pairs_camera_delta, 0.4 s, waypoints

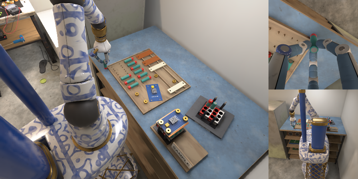R -175 -168 984, -2 62 79, -55 -67 51, 14, tips 0 -13 146, 14 7 147, -14 8 147. Base. Camera 1597, 2 -61 -79

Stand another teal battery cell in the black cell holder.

position x=-1 y=-14 z=-20 grip=-13 thumb thumb_x=+0 thumb_y=+5 thumb_z=-2 index index_x=-8 index_y=-4 index_z=-4 middle middle_x=+7 middle_y=-4 middle_z=-4 | base forward=+0 left=+0 turn_left=+0.0
